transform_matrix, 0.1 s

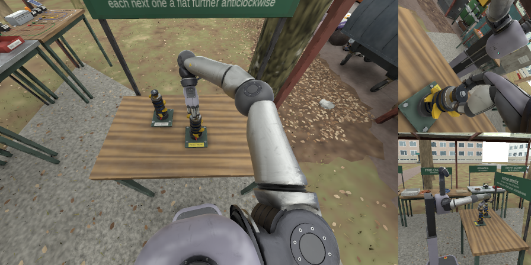R 507 -70 190, 0 0 -100, -100 6 0, 30, tips 12 18 104, 20 61 105, 5 60 105, -9 34 52. Base. Head -11 57. Camera 121 -14 627, 54 -10 -84, -19 -98 0
matrix: -0.059 -0.998 0.000 0.507 -0.998 0.059 -0.002 -0.070 0.002 0.000 -1.000 0.190; gripper: 0.030; thumb: 0.012 0.018 0.104; index: 0.020 0.061 0.105; middle: 0.005 0.060 0.105; ring: -0.009 0.034 0.052
base: 0.000 0.000 0.000
head: -0.192 0.988

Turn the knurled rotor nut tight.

matrix: -0.553 -0.833 -0.002 0.507 -0.833 0.553 -0.001 -0.071 0.002 0.002 -1.000 0.190; gripper: 0.015; thumb: 0.013 0.027 0.102; index: 0.019 0.057 0.104; middle: 0.005 0.055 0.103; ring: -0.009 0.034 0.050
head: -0.194 0.986
